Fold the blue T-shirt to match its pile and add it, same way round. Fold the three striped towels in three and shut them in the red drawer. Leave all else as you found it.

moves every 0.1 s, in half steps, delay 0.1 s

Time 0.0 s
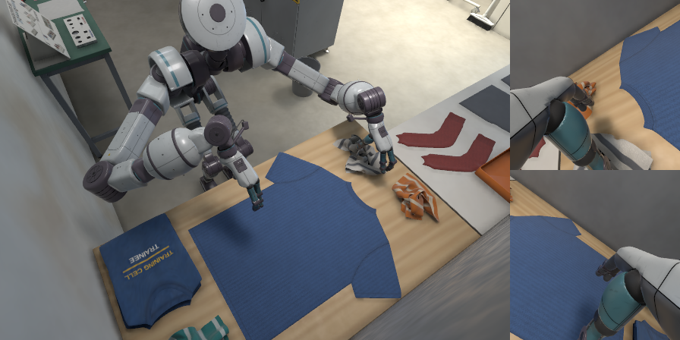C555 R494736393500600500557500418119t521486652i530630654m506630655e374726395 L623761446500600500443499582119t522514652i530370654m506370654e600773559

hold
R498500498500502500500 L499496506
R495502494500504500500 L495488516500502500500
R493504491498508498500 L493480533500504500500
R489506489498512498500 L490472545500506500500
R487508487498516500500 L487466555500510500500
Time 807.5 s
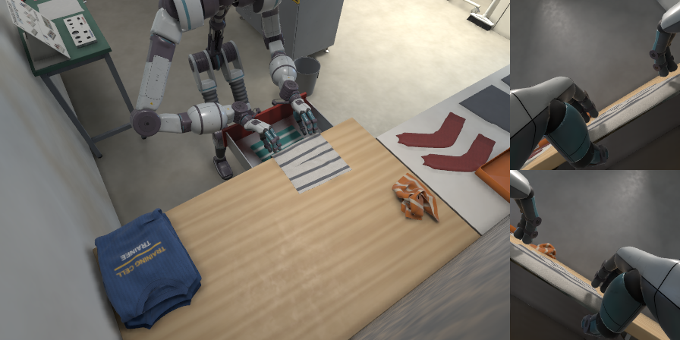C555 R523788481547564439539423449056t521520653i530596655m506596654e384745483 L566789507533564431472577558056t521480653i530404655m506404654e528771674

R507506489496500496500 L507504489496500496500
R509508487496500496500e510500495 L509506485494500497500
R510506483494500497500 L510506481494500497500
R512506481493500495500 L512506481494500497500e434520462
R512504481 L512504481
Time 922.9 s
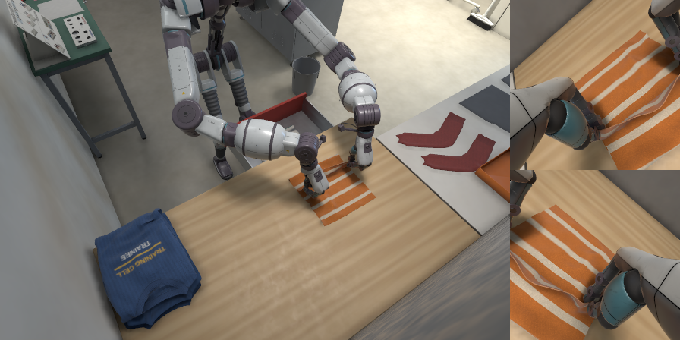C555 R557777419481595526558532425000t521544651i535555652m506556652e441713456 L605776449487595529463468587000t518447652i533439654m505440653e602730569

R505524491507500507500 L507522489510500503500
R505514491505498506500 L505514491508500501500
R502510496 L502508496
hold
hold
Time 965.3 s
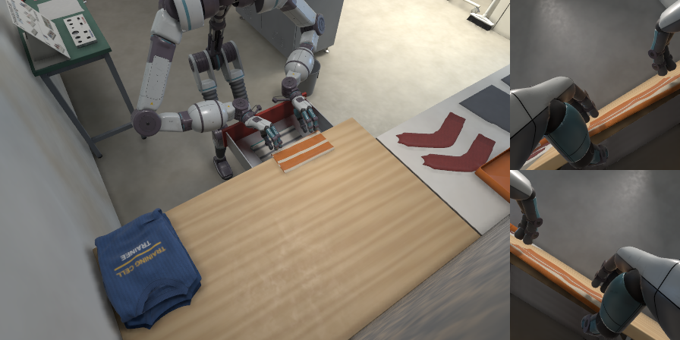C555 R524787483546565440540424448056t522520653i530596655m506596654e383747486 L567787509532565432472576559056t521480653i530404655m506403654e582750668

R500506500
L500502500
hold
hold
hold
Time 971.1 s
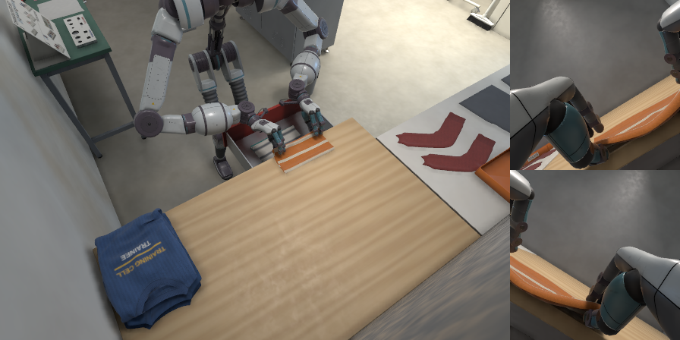C555 R532778471547563438538422450007t521531653i529556653m506561654e388744480 L575778497533563430473578557022t522481653i530439654m506438655e586751659

Rt500506500i500499500m500497500 Lt500485499
Rt500506499i500498499m500498499 Lt500486499m500501500
Rt500507499i500497499 L502498496t500486498m500502500
Rt500508498i500497499m500498499 Lt500491499i500499501m500503500
Rt501510498i500497499 Lt500494499i499500500m500503499
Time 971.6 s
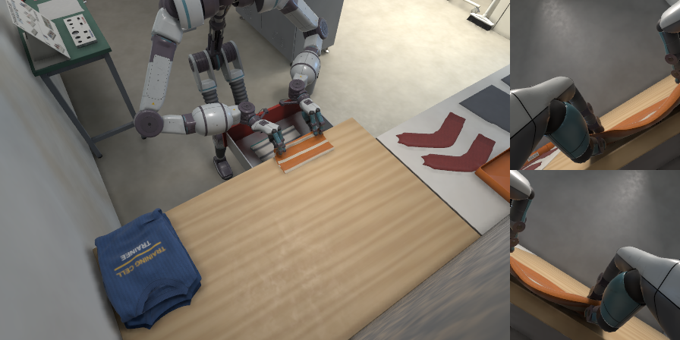C555 R532779471547563438538422450002t522536653i530556653m506559654e388744480 L575779497533563430473577557004t522466652i530445652m506439654e586751659

Ri499495498 Lt500494499m500503499
Rt501511498m501497499 Lt500493499i500503499
Rt501512497i499494497m501497498 Lt501492498i500504498
Rt501513497i500493497 Lt501491498i500505498m500502499
Rm500496498 Lt501490498
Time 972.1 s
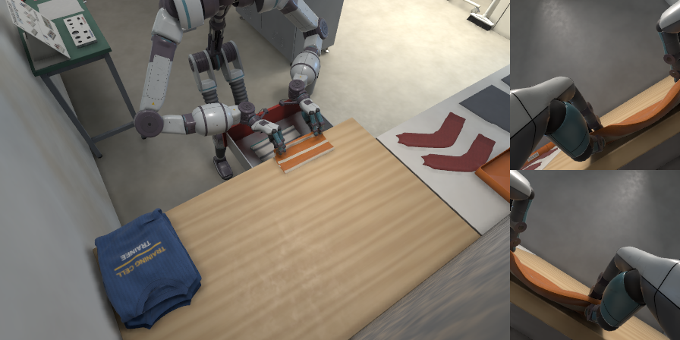C555 R532779471547563438538422450001t522537653i529558653m506559654e388744480 L575779497533563430473578557001t522463652i530442653m506442653e586751659

Rt501514496i500491496m500496498 Lt501490498i500506498
Rt501514496i499490496 Lt501489497i499507497
Rt501515496 Lt501487497i499508497m500503499
Rt501516495i499489495m501495497 Li499508497
Rt501518495i499489495 Lt501485496m501503498
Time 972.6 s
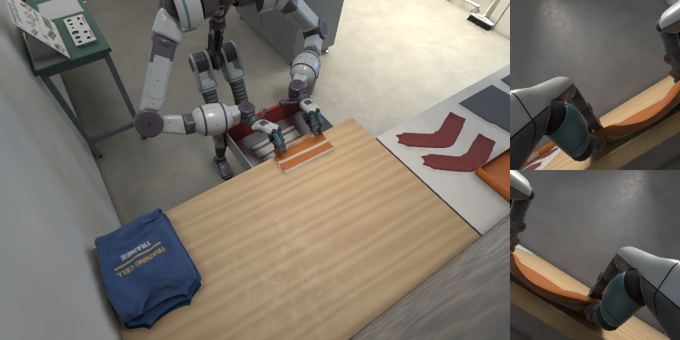C555 R532779471547563438538422450000t522538653i530558653m506559654e388744480 L575779497533563430473578557000t522463653i529443653m506442653e586751659

Rt501519494i499488495 Lt501484496i500509496m501503498
Rt501519494m500494497 Lt501483495i500510496
Rt501520494i499487494 Lt502482495m500504498
Rt502521493i497487494 Lt502481495i499510496
Rt502522493 Lt502480494i498511495
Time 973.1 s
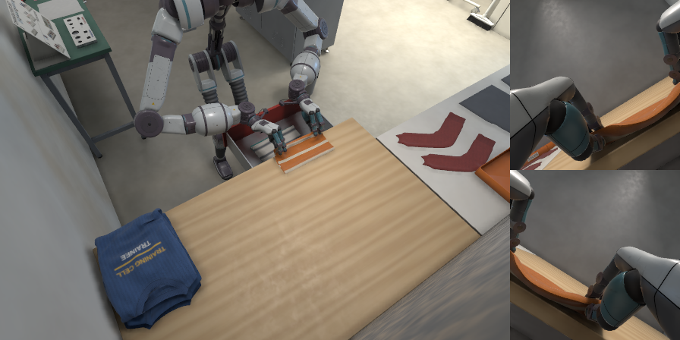C555 R532779471547563438538422450000t522538652i534556653m505559654e388744480 L575779497533563430473578557000t522463653i531443653m506442653e586751659

Rt502523493m502493496 Lt502479494
Rt502524492 Lt502478493i498512494m501505497
Ri495487494 Lt502477493i499513494
Ri495486493 Lt503476492i500514494
Rt503524492 Lm500505497
Ri500484493 Lt503474491
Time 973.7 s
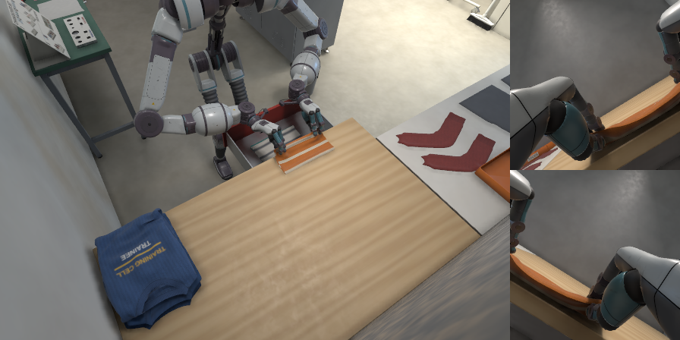C555 R532779471547563438538422450000t520539652i528558653m507559654e388744480 L575779497533563430473578557000t522463653i533445652m506443653e586751659

Li497513493m501506496
Lt503474491i497514493m501506497
hold
hold
hold
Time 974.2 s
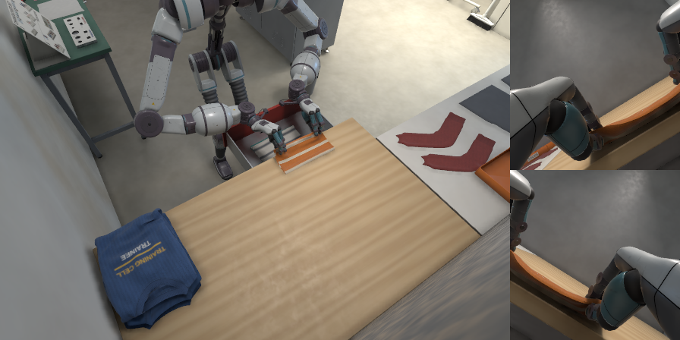C555 R532779471547563438538422450000t521539652i532557653m507559654e388744480 L575779497533563430473578557000t520461652i529442653m506443653e586751659

R500492500504498504500 L500492500504500502500
R500484502509498505500 L500482502508502503500
R498474502511498509500 L498472504513504505500
R497470506513496511500 L497472508517504506500
R493466509517496512500e494468476 L495468511521504508500
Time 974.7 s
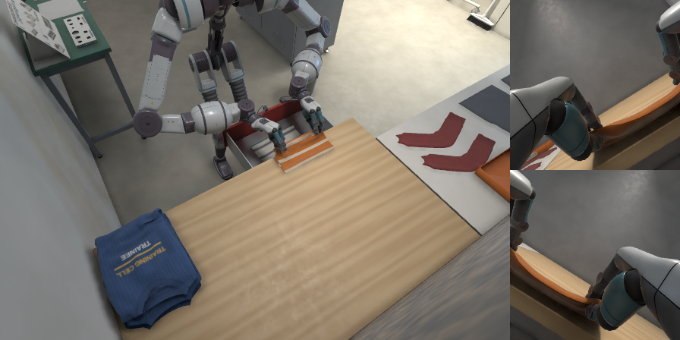C555 R531776472545567442542426447000t521539652i532557653m507559654e387742479 L574776498531567433472574561000t521461652i529442653m505444652e590748659

R491468513520496516500 L493468513523502510500
R490470517520498516500 L492470517523502512500
R488476521522500516500 L488476521525500512500
R486482525522500516500 L484482526525500510500
R484488528520500518500e511484485 L484490526525500510500e533466485
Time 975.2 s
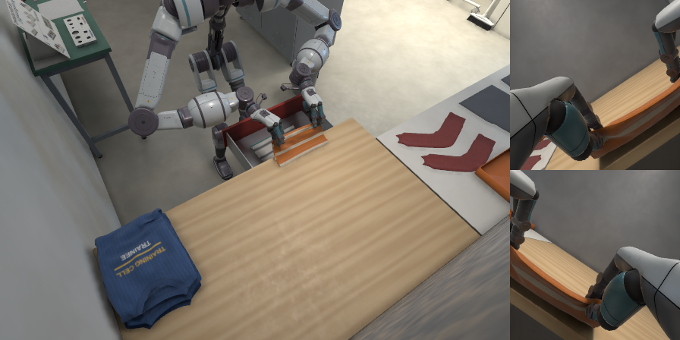C555 R529769476537582455552442437000t521539652i532557653m507559654e387735474 L572769502523582447467558575000t521461652i529442653m505444652e601738655

R483500530520500518500e511488487 L482500528523500510500e527472487
R483510530520500516500e507494491 L481510532523500510500
R481520532517500514500e506500497 L479520532523500510500
R481520532515500515500 L481520530521500508500
R481522530517500514500 L481520530519500508500
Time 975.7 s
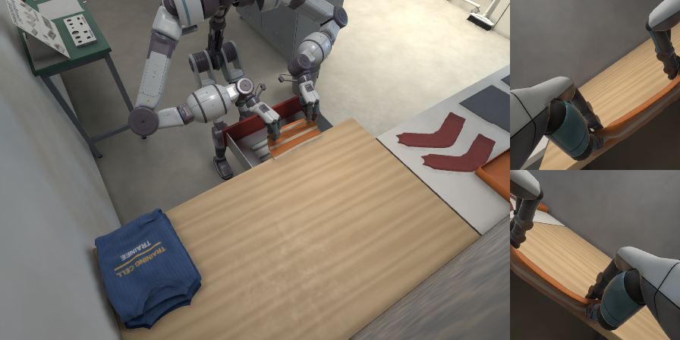C555 R524770485524592471559462429000t521539652i532557653m507559654e388733471 L566770511515593465463538585000t521461652i529442653m505444652e607732653

R481522530517500514500 L483522530519500508500
R481524530515500513500 L483524530519500508500
R483524530513500511500e504504502 L483524530517500506500
R483524530513500511500e504504502 L483524530517500506500
R483524530513500511500e504504504 L483526530517500506500
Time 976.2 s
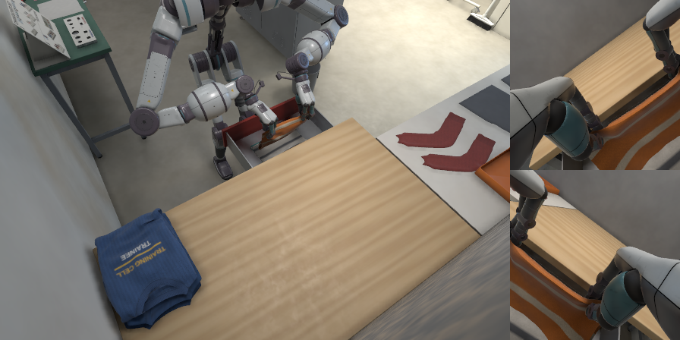C555 R518777493514598484562479425000t521539652i532557653m507559654e389735472 L561777519508598480461521590000t521461652i529442653m505444652e607731653

R483526530513500511500e503506506 L483526530517500506500
R483526530513500511500e503508506 L483526530517500506500
R481526530513500513500e503508506 L483524530515500507500
R481524530513500513500e502508504 L481524532515500507500
R481522532513500511500e502508504 L481522532517500506500
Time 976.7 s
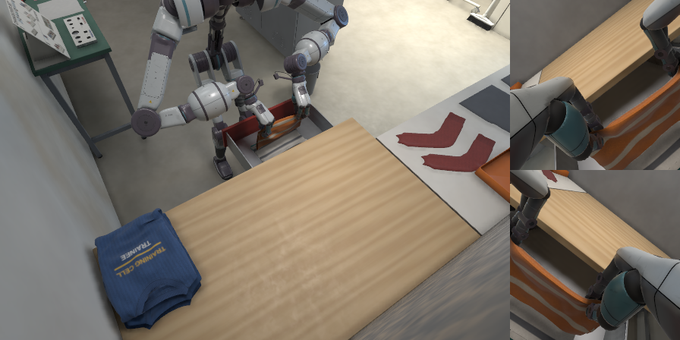C555 R513784502504600495564494423000t521539652i532557653m507559654e390736474 L556783528502600494460506591000t521461652i529442653m505444652e607731653

R481520534513500511500e503510506 L481520532517500506500
R481518532513500511500e503508506 L481518532517500506500
R481516532513500511500e501506506 L479518534515500507500
R479518532511500509500e501508506 L481516532515500507500
R482512528511500509500 L484512528513500505500
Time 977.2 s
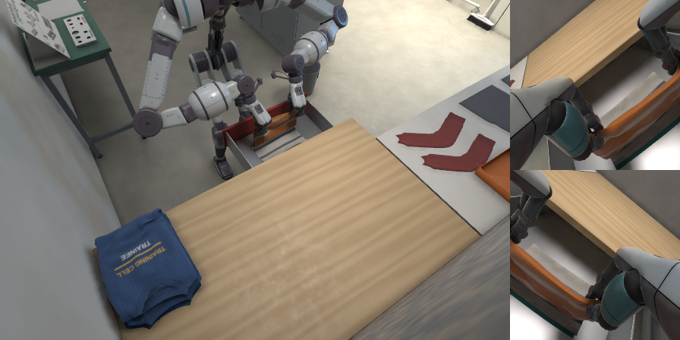C555 R507789511494600507563509423000t521539652i532557653m507559654e390739475 L550789537496600508460491591000t521461652i529442653m505444652e607732653

R486510521509500507500 L488510521510500503500
R491506515507500505500 L491506515506502501500
R495504509 L495504509504502502500
hold
hold
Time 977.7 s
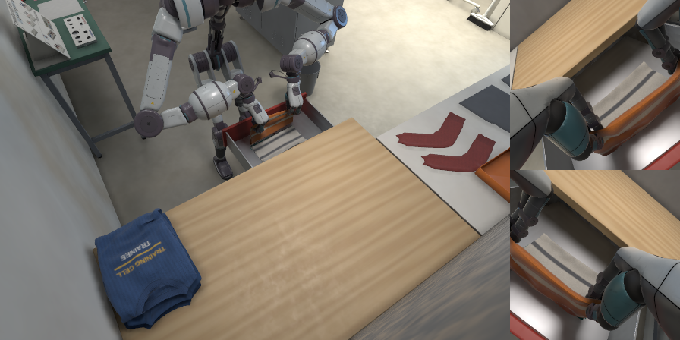C555 R504791517489598513562517424000t521539652i532557653m507559654e390740477 L547791542493599515461483591000t521461652i529442653m505444652e606732654

hold
hold
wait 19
R502504496500498500500 L502504498502498500500
R503508492 L506508495
R507512487502498502500 L507512491502498502500
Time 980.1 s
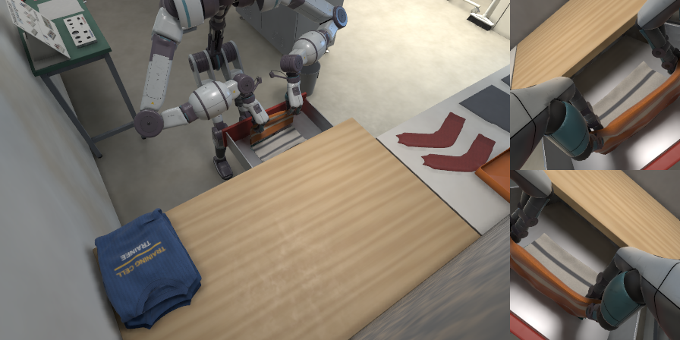C555 R504792517489598513563517424000t521539652i532557653m507559654e390740476 L547791542493598516461482590000t521461652i529442653m505444652e606732653

R511514485 L509516489
R512518483502498502500 L511520485504500502500
R510522483502498502500 L510522483
R510522479504500504500 L512520481504500502500
R512520477 L514520481
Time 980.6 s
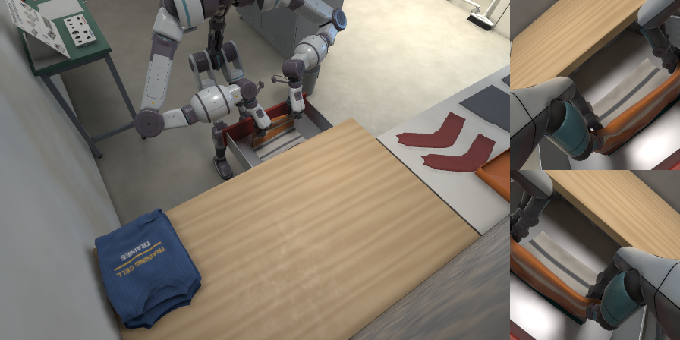C555 R507796513487598515563520425000t521539652i532557653m507559654e391740476 L549796539491598519460480589000t521461652i529442653m505444652e605735651

R514518475502500502500e507492491 L514518477502500502500
R514518477502500502500 L514516477502500502500
R516516474502500502500 L516516476504500502500e502506478
R514518477504500502500 L516518476e502506478
R514516477504500502500 L514516477504500500500
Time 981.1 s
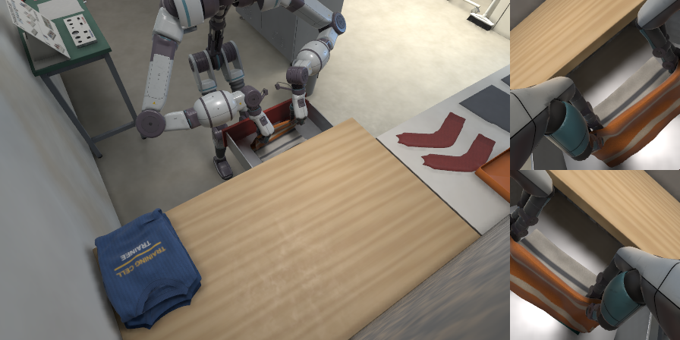C555 R510801507485597518563524426000t521539652i532557653m507559654e393739475 L552801534490597522460476588000t521461652i529442653m505444652e605737646

R514518477502500504500 L512518479504500502500
R514518477502498504500 L514518479504500502500
R514520477504498502500 L516520478502500502500
R512522479504500502500 L514522481504500502500
R510522479504500502500 L512522481504500502500
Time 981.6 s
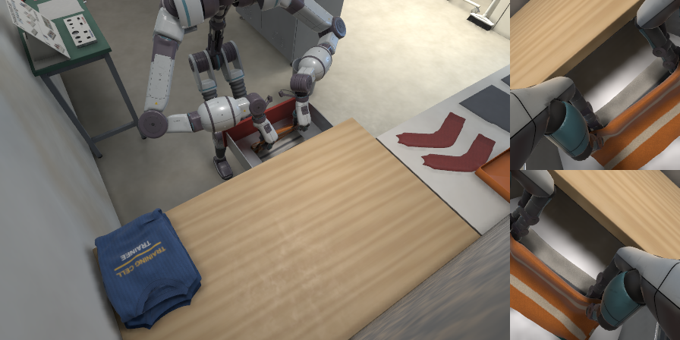C555 R514806501482596521562528427000t521539652i532557653m507559654e396739474 L556806528489596525460472587000t521461652i529442653m505444652e604740641

R510524481504500504500 L510524481504500502500
R510524483504500504500 L510524483504500502500
R509524485504500504500 L509524487504502502500
R507522485e510498497 L509522489504502502500
R505518489502500502500 L507518491504500502500
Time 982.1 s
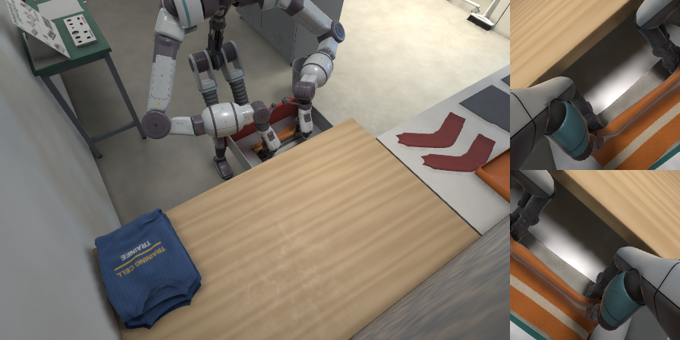C555 R516811497479595525561532428000t521539652i532557653m507559654e399740474 L558811523487595529461468586000t521461652i529442653m505444652e603743636

R503514494 L505512493
hold
hold
L500500500
hold
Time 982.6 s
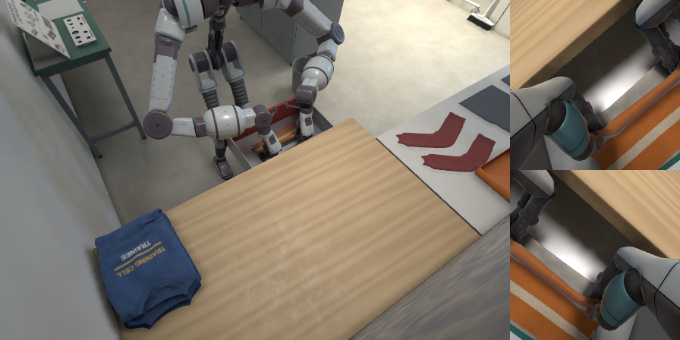C555 R517814495478594526561534428000t521539652i532557653m507559654e401740474 L559815522486594531461466586000t521461652i529442653m505444652e602744634

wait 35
Rt503523493i496486493 Lt503477493m501504498
Rt502516495i497495497m499502498 Lt502484496i500506497m501496500
Rt501501499i498514501m499511499 Lt501499499i501486501m500483502
Rt500490501i499529503m499524501 Lt501510501i500472501m500472502
Rt500486502i499527501m499522501 Lt500514501i500473501m500477501
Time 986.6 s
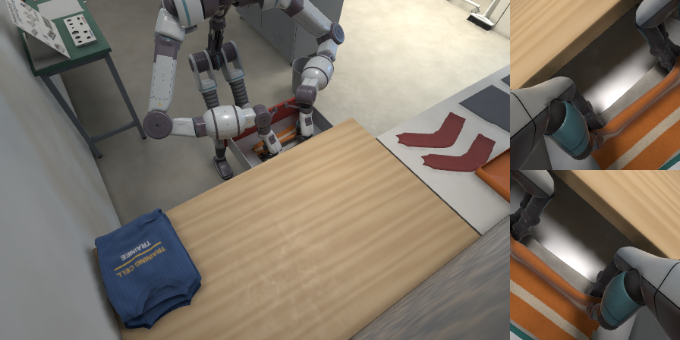C555 R517815496478594526561534428001t521541652i531561654m506563653e401740474 L559815522486594531461466586001t521459652i530438654m506437653e602744634

R500500500i499518500m500516501 Li500481500m500485500
Rm500509500 Lt500505500i500494500m500493500
Rt500499500
Rm500502500
hold
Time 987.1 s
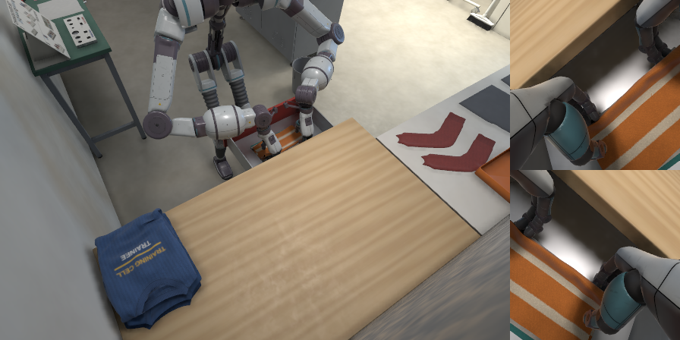C555 R517815495478594526561534428040t521527653i530588655m506588654e400740474 L560815522486594531461466586041t521473653i530411655m506412654e602744634

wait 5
R502500498498500498500 L502500498498500500500
R502500496496500496500 L502498496494500499500
R501500494491500493500 L504498496489500495500
R503500494487500491500 L504500496487500493500
R503500494487500489500 L505500493483500494500
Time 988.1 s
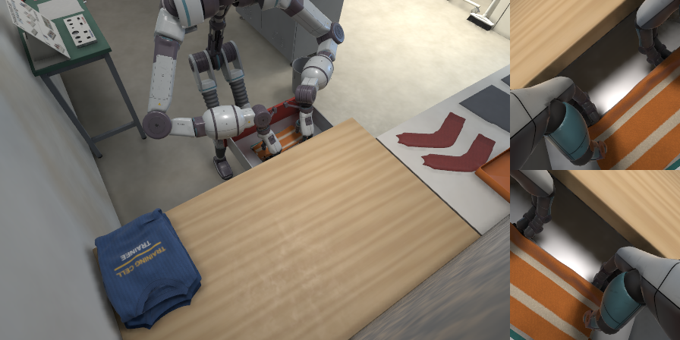C555 R518815494481595523562530427040t521528653i530588655m506588654e399741474 L560814521488595527461470587041t521473653i530412655m506412654e602744635

R505498491485500487500 L505500491481500492500
R505498489485500485500 L507500491481500492500e500496522
R507500489485500485500 L505500491481500492500e498496520
R505502489485500487500 L507500489481500492500
R507500489485500487500 L507500489481500492500
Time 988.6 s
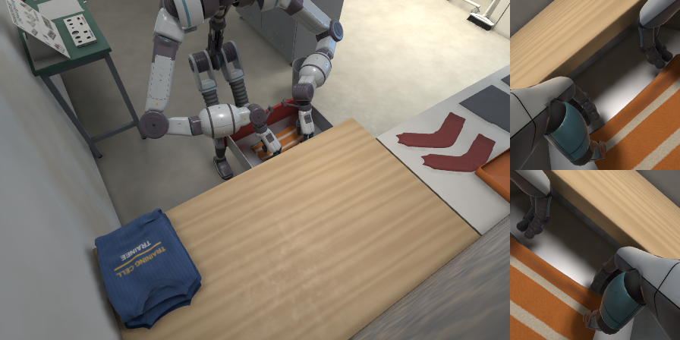C555 R520815492492599510564513424040t521528653i530588655m506588654e395742476 L562814518495599512459487590041t521473653i530412655m506412654e601743641

R507502487483500488500 L507504489481500492500
R507502487483500486500e487504507 L507502487481500492500
R507504487485500485500 L507504489481500492500
R505504487485500487500 L507504489481500492500
R505504491485500487500 L505504491481500492500
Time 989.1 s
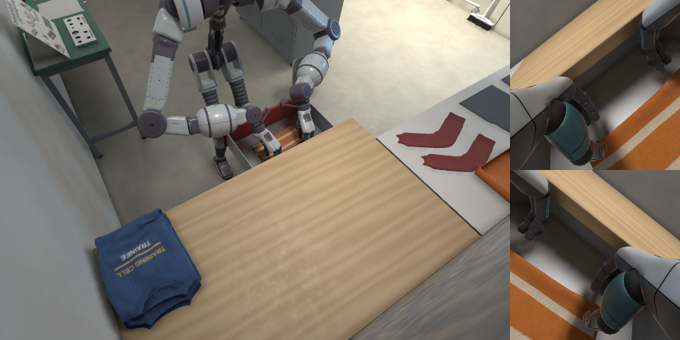C555 R522815488504600496564494424040t521528653i530588655m506588654e392744479 L564815514502600495459505591041t521473653i530412655m506412654e599745646

R503500494485500487500 L503500494481500492500
R500492500487500489500 L500494500485500493500
R497482506491500493500 L497484506489500495500
R493476511496500496500 L495474509494500497500
R493472509498500498500 L493470511e509486509
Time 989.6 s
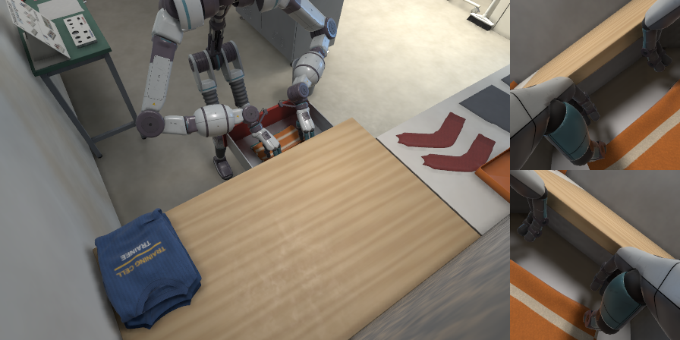C555 R523813486513598484563479425040t521528653i530588655m506588654e389746482 L565813513508598481460520589041t521473653i530412655m506412654e595746652

R493468511498500498500 L493468511e513484507
R495466509m500501501 L495468511498500500500e511486507
R495466511 L493468511e507488509
R493468511 L493466511e507488507
R493466511 L493466511500500498500e509486505
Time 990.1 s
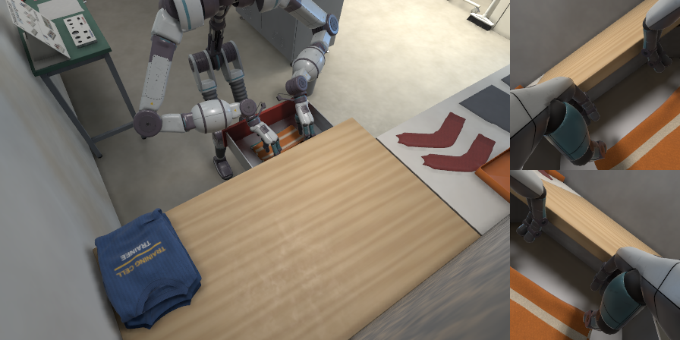C555 R521805489515597483563477426040t521528653i530588655m506588655e386745482 L563805516509597479460523589041t521473653i530412655m506412654e597743655

R493468513498500500500 L493470513
R493468511e497492492 L493468511
R493470513e497492492 L493468511
R495470511500500500500e497492494 L495470511498500500500
R495472509e498494496 L495472509
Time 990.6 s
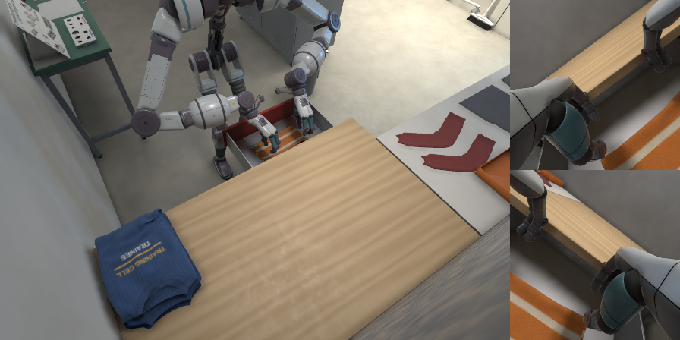C555 R519796492515597482563476426040t521528653i530588655m506588655e386742480 L562796518510597479460523589041t521473653i530412655m506412654e600739656

R495480507e498496496 L495480507
R496484504 L496484504
hold
hold
hold
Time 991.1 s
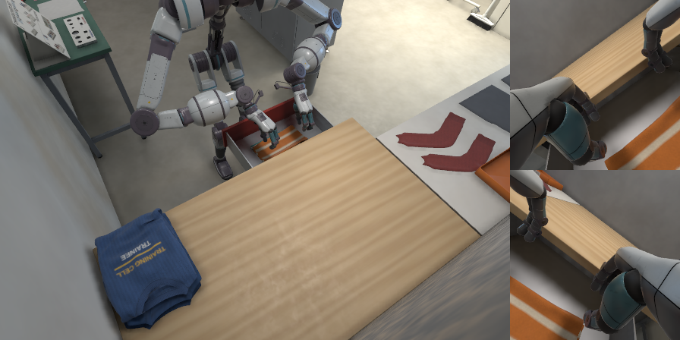C555 R518791493515597482563476426040t521528653i530588655m506588655e385741480 L561791520510597478460524589041t521473653i530412655m506412654e601737657

R500494498500500498500 L499498506496498500500t500497500i500504500m500503500
R500486496498498498500 L495496513490498503500t500495500i500505500m500505500
R497478494 L492494521486498505500
R497472492 L490494527483496508500t500499500m500501500
R495468490500498498500 L487494535479494508500t501492499i500506499m500503499
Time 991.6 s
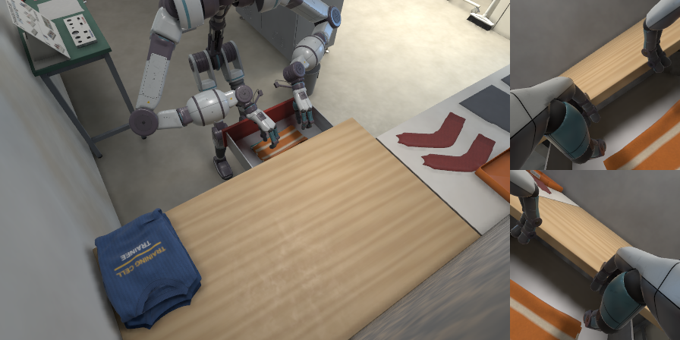C555 R518789493516597481563475427040t521528653i530588655m506588655e384740479 L560790521509596474459527587034t521470653i530416655m506415654e600735662

R495468488e491478485 L484494540475494508500t500499500i500501500m500501500
R495468486498498500500 L480492544475498508500t500497500i500503500m500502500
R495470484498498500500 L480492546474500506500t499503501i500497501m500499501e480468566
R495472484 L479494550474504502500i500498500e478464566
R495474484500498498500 L475494555474506500500m500499500e474464567
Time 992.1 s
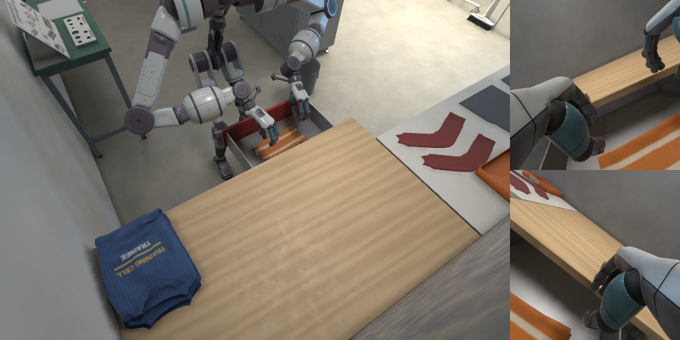C555 R517780489517597480564474428040t521528653i530588655m506588655e382735476 L555787532502588453453543578027t522466653i530419655m506417654e595729678

R494472482 L471494557474508500500
R494476482498498498500 L471496557474508500500
R494476482 L469498557476508500500
R494478482498498500500 L467500555476510502500e478470542
R494478480 L465500553480510502500
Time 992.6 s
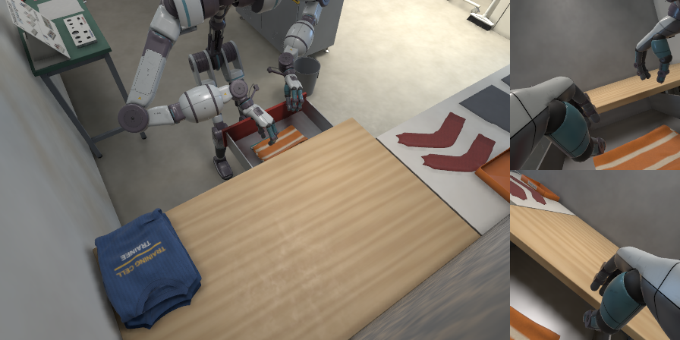C555 R515774485519596480565473429040t521528653i530588655m506588655e379731474 L548785546499575434458559569030t521467653i530417654m506416654e587720695

R494480482500498498500 L467500553484508501500
R494482482500496498500 L467500553486508503500
R492482483 L465500553486508503500
R492482483498498500500 L465502553486508503500
R494484482498498498500 L467504551486508503500
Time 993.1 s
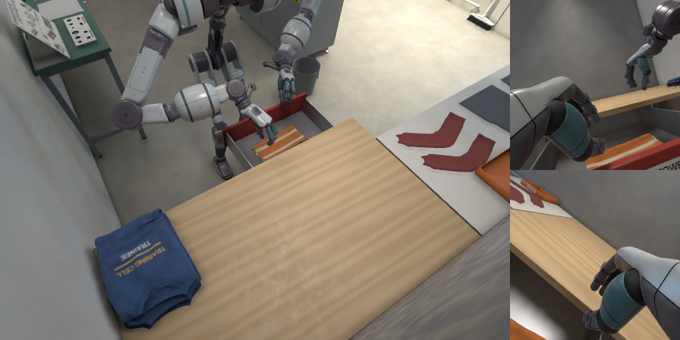C555 R514768480520596480567472431040t521528653i530588655m506588655e375725472 L539784559492564424462569562030t521467653i530417654m506416654e587711701

R495486484500496498500 L464508549490506501500
R495486486e487476493 L462512548492506501500
R495486486498498500500e489480491 L460518544494504501500
R495488486498498498500 L462526542494504503500
R495492488500496498500 L461534536494506503500
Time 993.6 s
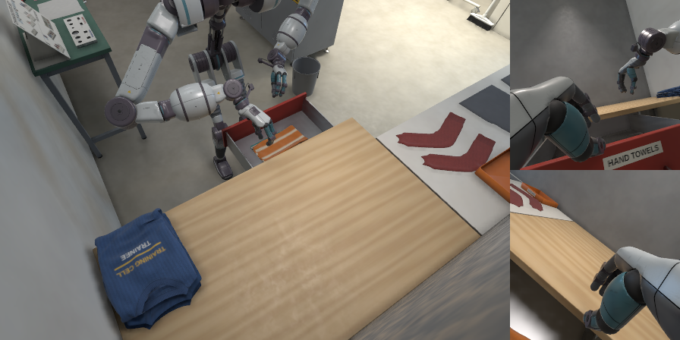C555 R512764476521595479568470433040t521528653i530588655m506588655e371720471 L529786572487557419465574558030t521467653i530417654m506416654e585710703

R495490488 L462538528494506501500
R495492488500498500500 L465548513496504500500
R495492488 L470554503
R495494488 L476556496498502500500
R495496490 L478558496
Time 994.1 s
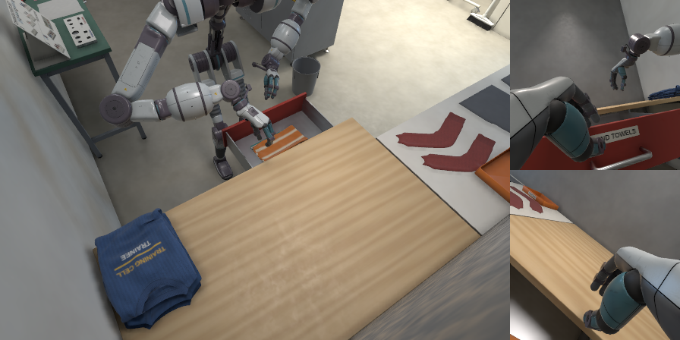C555 R511762473522595479569469435040t521528653i530588655m506588655e368717470 L519797578484553417466576555030t521467653i530417654m506416654e577719704

R495498494 L481554494500500500500
R498498496 L483548492
L487538493
R500500498 L491526495
L496514498
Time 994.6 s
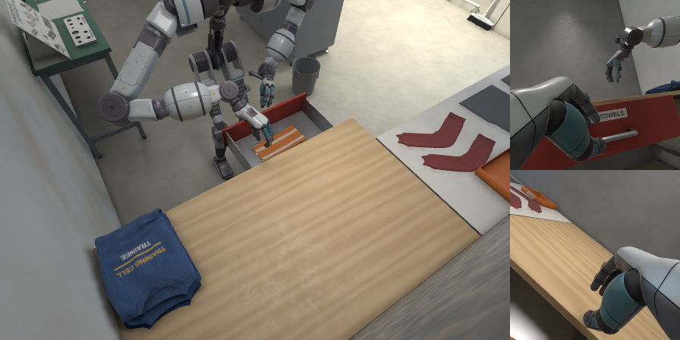C555 R510761472522595479569470435040t521528653i530588655m506588655e367716471 L514810576484552416466577555030t521467653i530417654m506416654e569730702

hold
hold
hold
L502500496
L501502490
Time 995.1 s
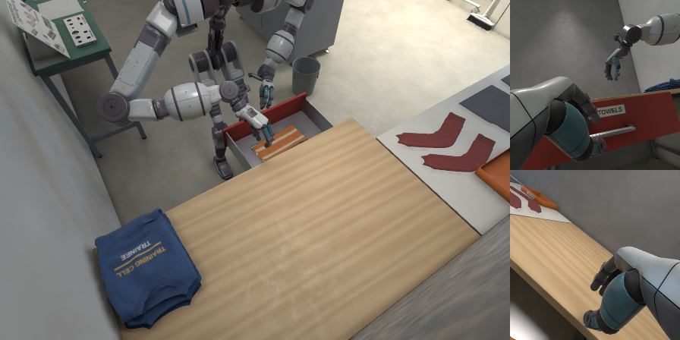C555 R510761471522595479569470435040t521528653i530588655m506588655e367716471 L514812576484553417466576555030t521467653i530417654m506416654e568731702

L501504484
L500506482
L500506480e487514495
L500508478e487516495
L498510476e489518493
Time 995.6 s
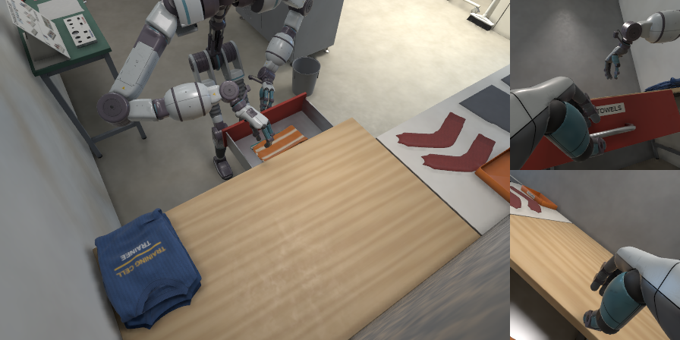C555 R510761471522595479569469435040t521528653i530588655m506588655e367715471 L514813571484553417466576555030t521467653i530417654m506416654e567734700

L498512478e491518491
R500498498 L498510480
L496510482
L495510486
L497508492
